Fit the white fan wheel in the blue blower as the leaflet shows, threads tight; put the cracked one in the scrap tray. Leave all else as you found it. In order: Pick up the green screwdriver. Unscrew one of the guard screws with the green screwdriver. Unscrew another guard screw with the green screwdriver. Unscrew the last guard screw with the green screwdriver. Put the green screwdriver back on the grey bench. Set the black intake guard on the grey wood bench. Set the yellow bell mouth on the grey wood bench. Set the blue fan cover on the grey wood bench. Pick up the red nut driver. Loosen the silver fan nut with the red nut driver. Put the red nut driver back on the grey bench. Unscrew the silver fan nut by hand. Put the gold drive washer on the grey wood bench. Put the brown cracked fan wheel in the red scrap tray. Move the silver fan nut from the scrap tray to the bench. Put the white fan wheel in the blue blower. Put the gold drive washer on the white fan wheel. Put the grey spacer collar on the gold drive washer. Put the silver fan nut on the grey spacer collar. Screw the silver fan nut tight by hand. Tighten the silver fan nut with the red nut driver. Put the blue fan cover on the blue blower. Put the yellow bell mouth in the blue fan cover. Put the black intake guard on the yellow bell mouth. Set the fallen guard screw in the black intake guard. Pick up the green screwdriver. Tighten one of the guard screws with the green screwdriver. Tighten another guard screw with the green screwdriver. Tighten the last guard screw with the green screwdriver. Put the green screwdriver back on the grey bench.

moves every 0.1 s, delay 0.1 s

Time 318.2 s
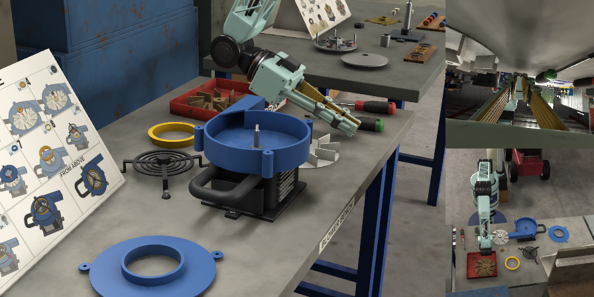C525 R576652604579542455549500587014e563518606

hold
hold
R500499500501500500507
hold
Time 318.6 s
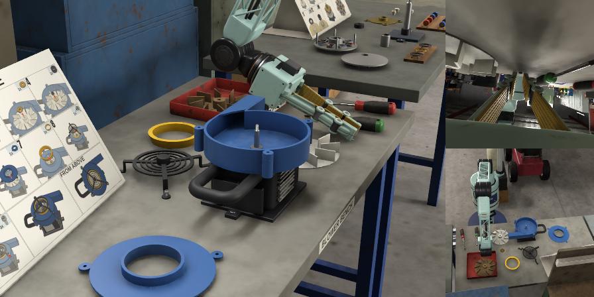C525 R576653604579542455549501587019e563519606

R500500500
hold
R500500500
R500491500501500503500
R501481500503500506500
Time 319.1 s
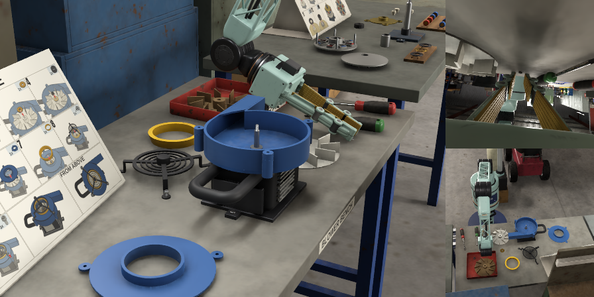C525 R576653604579542455549500587026e563518606

R502480499507500512500
R502490499510500518500
R502496499511500522500
R501497499512500524500
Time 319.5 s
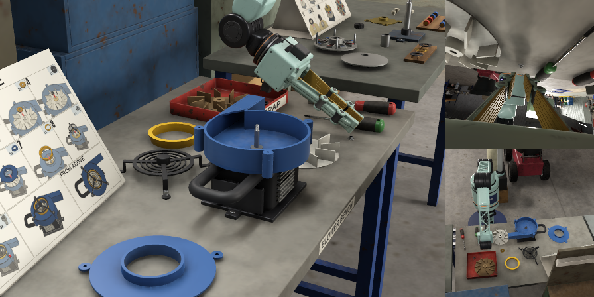C525 R576647603572557460549500587026e570500602

R501496499513500524500
R501495499514500525500
R502496500514500526500
R502495499514500526500
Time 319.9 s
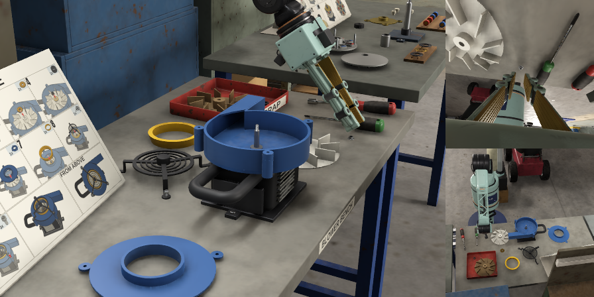C525 R577647603549583473549500587026e585475593

R502495499513500525500
R501495499513500525500
R501496500512500522500
R501496499509501517500
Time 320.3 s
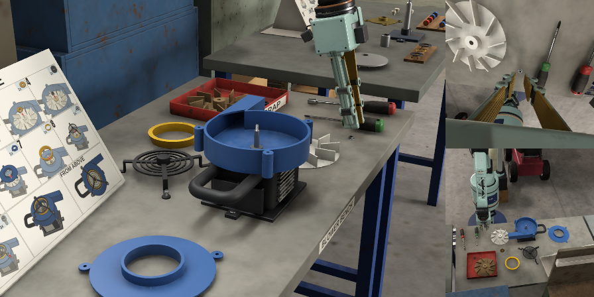C525 R578646602517598490549500587026e602454584

R500498500506501511500
hold
hold
hold
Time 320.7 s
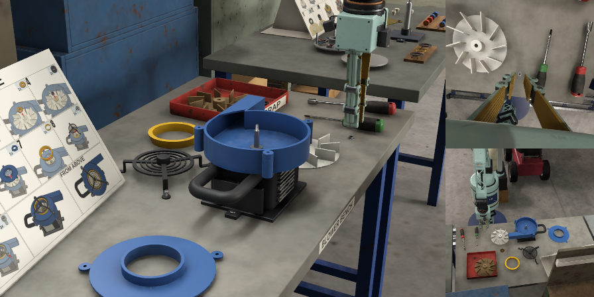C525 R578644602500600501550500587026e609448580

hold
hold
hold
hold
R492494495500500500518
